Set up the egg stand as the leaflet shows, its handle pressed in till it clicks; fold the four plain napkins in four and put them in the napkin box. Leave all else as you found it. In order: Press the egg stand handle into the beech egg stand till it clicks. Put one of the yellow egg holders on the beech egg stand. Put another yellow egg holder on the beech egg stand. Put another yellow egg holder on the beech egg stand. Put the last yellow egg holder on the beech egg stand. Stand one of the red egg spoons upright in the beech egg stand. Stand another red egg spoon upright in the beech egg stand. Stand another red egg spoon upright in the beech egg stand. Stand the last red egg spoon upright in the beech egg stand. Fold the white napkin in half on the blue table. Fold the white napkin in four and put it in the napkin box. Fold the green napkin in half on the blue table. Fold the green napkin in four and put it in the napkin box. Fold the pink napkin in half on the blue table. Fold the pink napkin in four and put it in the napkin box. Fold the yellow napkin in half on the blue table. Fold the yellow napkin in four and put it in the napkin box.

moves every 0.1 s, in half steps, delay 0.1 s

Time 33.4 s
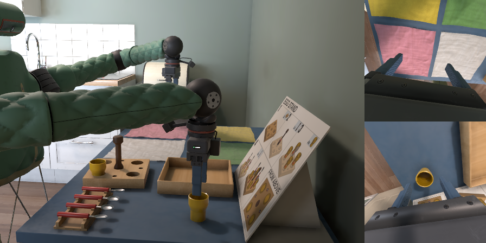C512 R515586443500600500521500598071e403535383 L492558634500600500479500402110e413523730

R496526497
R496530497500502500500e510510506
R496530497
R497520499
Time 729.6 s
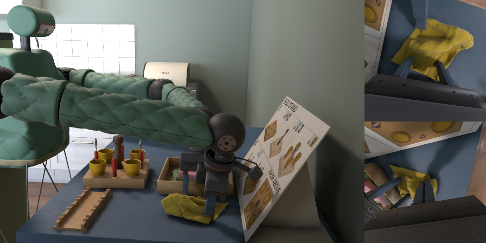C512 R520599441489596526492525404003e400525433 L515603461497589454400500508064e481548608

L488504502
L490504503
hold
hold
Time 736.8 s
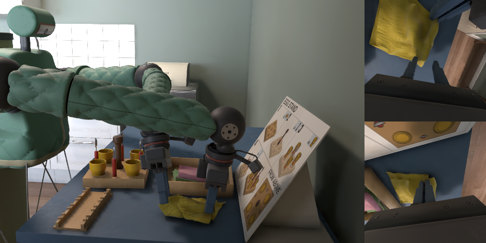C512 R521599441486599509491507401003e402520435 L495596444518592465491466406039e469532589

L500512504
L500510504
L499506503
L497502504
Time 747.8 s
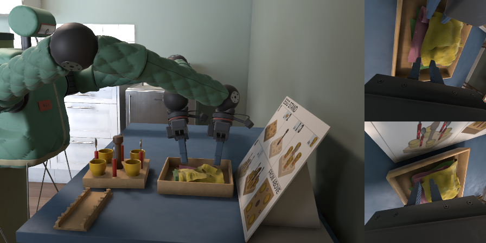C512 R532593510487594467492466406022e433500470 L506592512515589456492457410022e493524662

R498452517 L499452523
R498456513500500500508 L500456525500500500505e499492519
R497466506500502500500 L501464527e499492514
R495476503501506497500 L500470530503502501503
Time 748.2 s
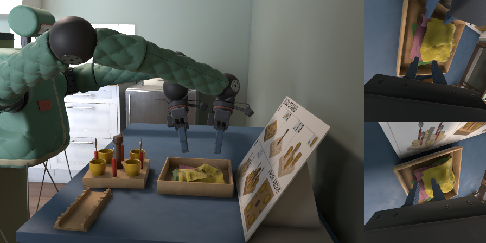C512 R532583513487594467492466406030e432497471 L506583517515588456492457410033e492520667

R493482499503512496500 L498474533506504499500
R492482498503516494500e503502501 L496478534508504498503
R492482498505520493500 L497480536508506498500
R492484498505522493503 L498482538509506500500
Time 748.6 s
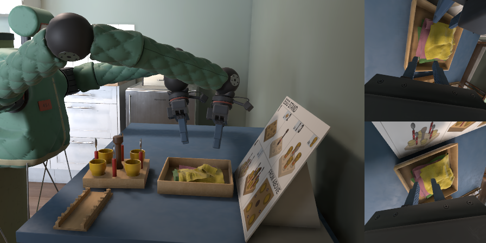C512 R531580512487595471481469407030e429494469 L506579524515590459489461409039e491516672

R491488496506526490500 L496482539511506499500
R491488496506528490500 L495484541512506498503
R490488494506530490500 L495486541512506498500e496488514
R490488494506530490500 L495486541513506499500
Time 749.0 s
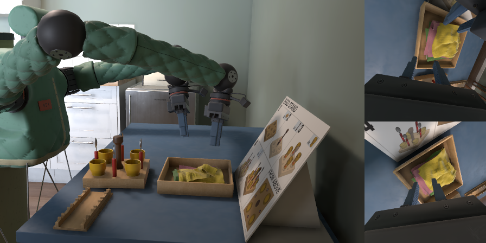C512 R529578511488597477461475411033e425494465 L506576532514593466484468406042e490512677

R490490494506530490500 L494486542513506499500
R490492494506530490500 L493488545511506499500
R490496494504528491500 L493488545511504499500
R490496494504526491500 L495488544509502500503
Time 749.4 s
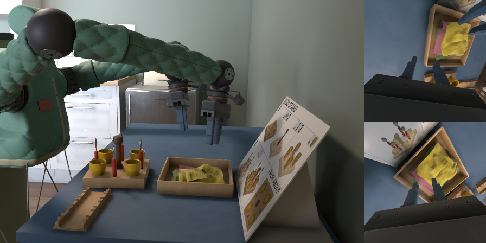C512 R527577509491598484441482421033e421494460 L505574541514595474480477405042e489509682

R491496491505526493500e497504495 L492488543509502500500e496494518
R491496491503524494503e499504498 L493488545507502501504e496492518
R492494493502524495500 L491486546507500501500
R490496494502524495500 L489488547507500501500
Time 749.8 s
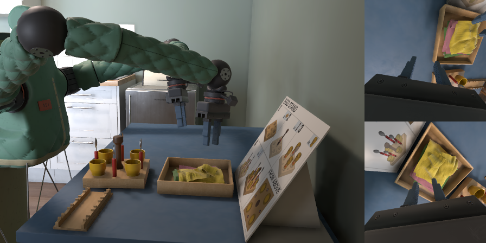C512 R525577507494599488425488435036e418493458 L503571551514597480479483404046e487506688

R491496491502524495500 L489488547507500501500
R491498491502524495500 L489488547507500501500
R489498492504522495500 L487490546507500501503
R489496492504522495500 L486490549507500501500
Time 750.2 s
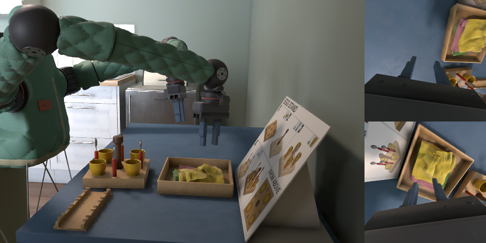C512 R524577505496599490415492448036e414493455 L501569559513598484479488403049e485504695

R490496490503524496503 L484488550506500503500e493498529
R491496491503526496500 L482488551505500502500e491496530
R491496491503524496500 L482490551505500502500e491500530
R490496490503524496500 L482492551507500501500
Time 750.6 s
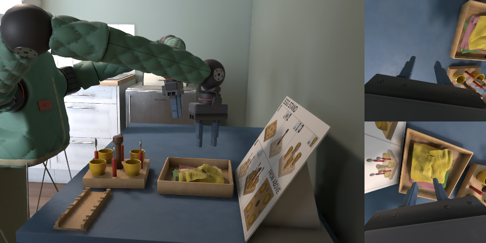C512 R522577503498600494407495464039e411493452 L498568570513599489479492403049e482502703

R490496490504524498500e500522488 L483490553507500501500
R490496490504524498503e501536481 L480490552505500502500
R489498488504524498500e501530486 L480492554505500502500
R489496488504524498500e500516491 L480492554505500502500
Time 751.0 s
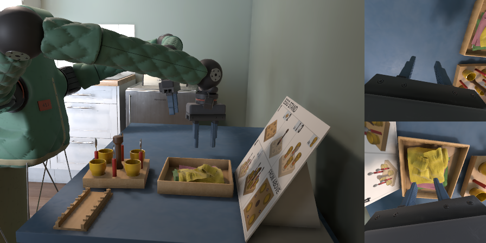C512 R520577500499600497402498481042e408497448 L495566581512599493479496402049e479501711

R490494490502526499500 L478492555505500502500
R490496490502526499500 L478492555505500502500
R490498490502522499500 L480496550
R492498490502518499500 L482496542503500501500
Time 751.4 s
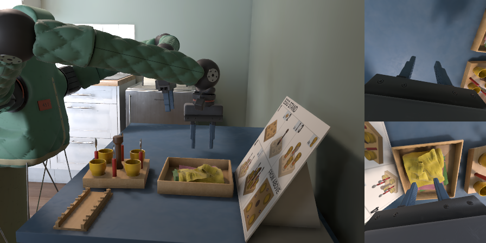C512 R518577497499600499400499500042e405497445 L490565592511599497479499402049e475501721

R494496494502512499500 L487496530503500501500
R494496497502508499500 L493496520
L494496510
hold
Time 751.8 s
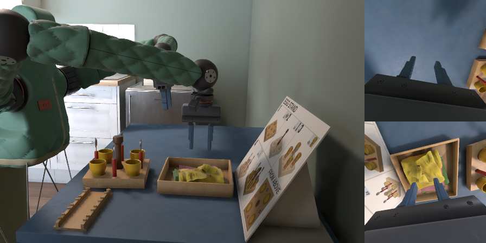C512 R517577496500600500400500508042e403497444 L488565598511599498479500402049e473501724

hold
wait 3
L498500501
hold
hold
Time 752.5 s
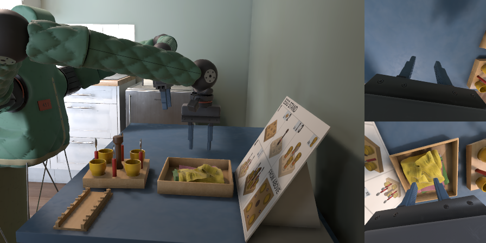C512 R517577496500600500400500508042e403497444 L488565598511599498479500402049e473501724

hold
R496508497500500500492
R492524493500502500465
R484550484
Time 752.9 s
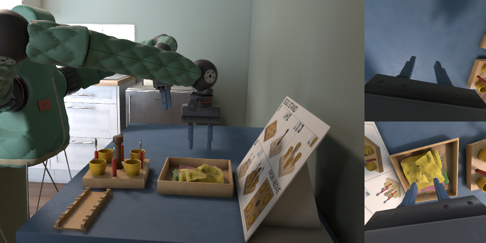C512 R517578495500600500400500508042e403498443 L488565598511599498479500402049e473501724

R485568476499500498466
R503566473
R523550476e532544505
R530526484e535548506
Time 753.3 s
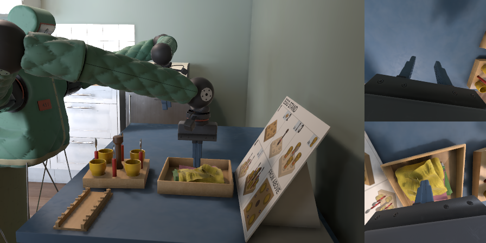C512 R516592490500600500400500509000e404505441 L488565598511599498479501402049e473502724

R526506490e532538508
R515496494
hold
hold
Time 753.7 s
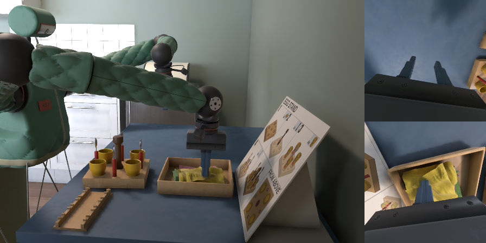C512 R521594488500600500400500509000e406509441 L488565598511599498479500402049e473502724

hold
hold
hold
R499496503
R500496504
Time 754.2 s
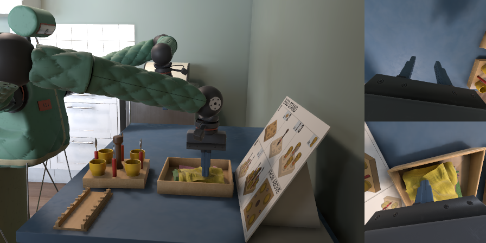C512 R521594488500600500400500509000e406509441 L488565598511599498479500402049e473502724

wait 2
R498496501
hold
R498492501
R498484501
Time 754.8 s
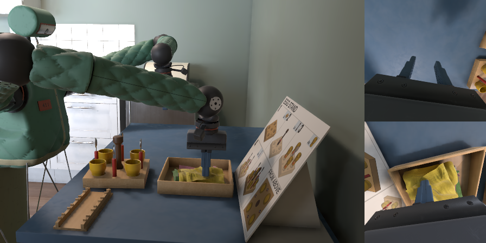C512 R521594488500600500400500509000e406509441 L488565598511599498479500402049e473502724

R502476508
R508468518
R519472535
R532482551
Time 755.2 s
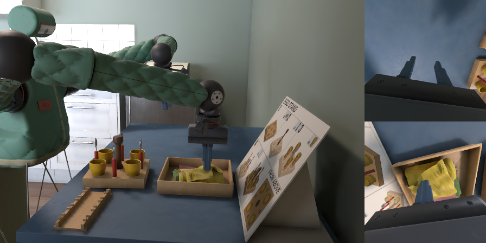C512 R524589491500600500400500509000e409507443 L488565598511599498479501402049e473502724

R538498557
R535508551
R525512537
R511514517
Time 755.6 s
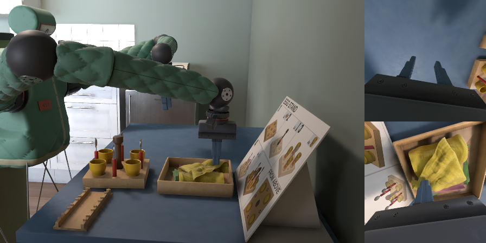C512 R531591501500600500400500509000e418508450 L488565598510599498479500402049e473502724

R502510504
hold
hold
hold
R497494499
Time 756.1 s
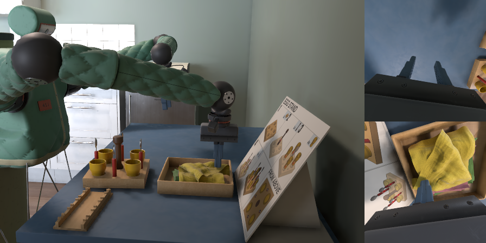C512 R532592502500600500400500509000e418509451 L488565598511599498479500402049e473502724

R496492497
R494490494e508500507
R492488489
R490488485
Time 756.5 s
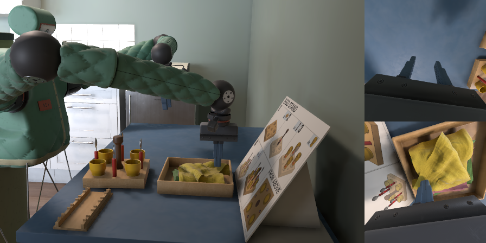C512 R531591500500600500400500509000e417507450 L488565598511599498479500402049e473501724

R488492482
R487492480
R487494480
R488496482
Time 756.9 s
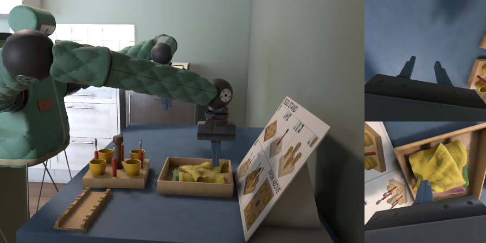C512 R529590496500600500400500509000e414507447 L488565598511599498479500402049e473501724

R489496483
R491494491
R494494497
R497496499
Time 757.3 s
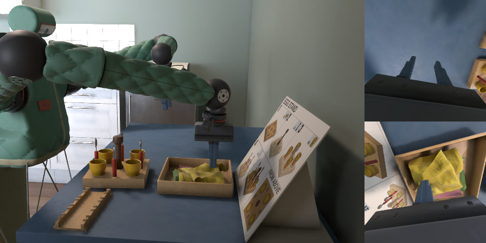C512 R527590493500600500400500509000e412507446 L488565598511599498479500402049e473501724

hold
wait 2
R497496499
R495496496
R492498489
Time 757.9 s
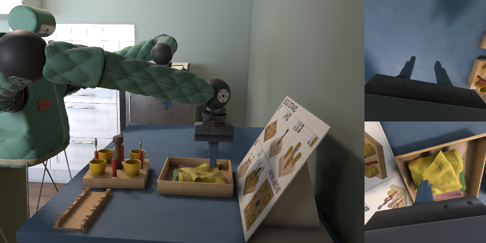C512 R527590492500600500400500509000e411508445 L488565598511599498479500402049e473501724

R490498482501500502500
R491498480
R490498482
R493498488
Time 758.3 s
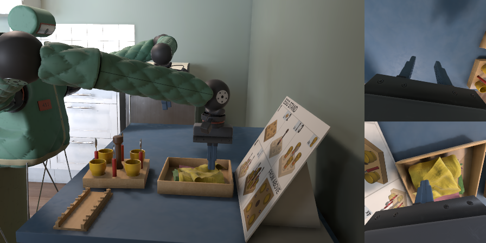C512 R525590488499600500400499509000e409509443 L488565598511599498479500402049e473501724

R494498494
hold
R498496501
hold
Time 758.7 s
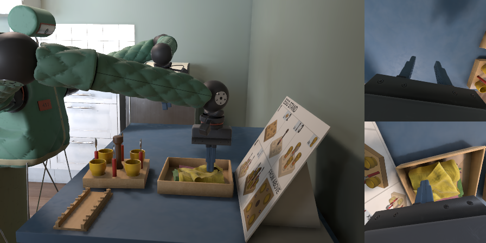C512 R525590487499600500400499509000e408509443 L488565598511599498479500402049e473501724

hold
R497496499
R498496496
R498496492
R498498488
R498498483499500498500
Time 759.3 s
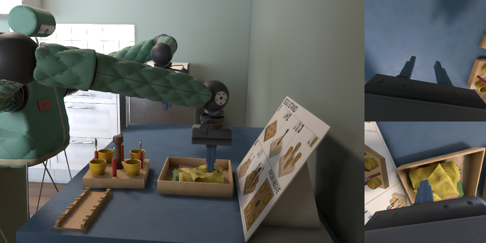C512 R525590485499600500400499509000e408509442 L488565598511599498479500402049e473501724

R497498481
R497498481
R495500482
R496502484
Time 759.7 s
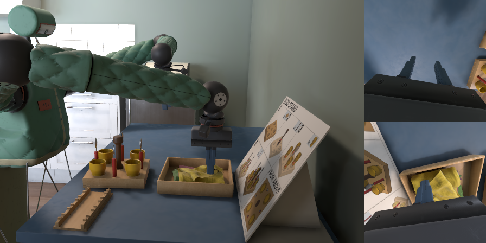C512 R524591481500600500400500509000e406510440 L488565598511599498479500402049e473501724

R497502486
R497500490
R497498495
hold
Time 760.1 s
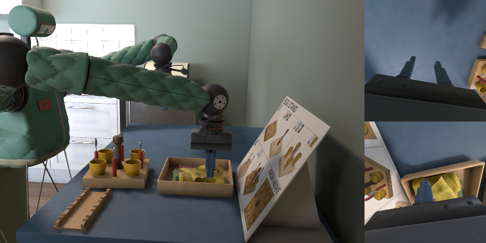C512 R524592478500600500400500509000e405511440 L488565598511599498479500402049e473502724

hold
hold
R498496501500502500500e518500513
R498496501499506503510 Le502498492
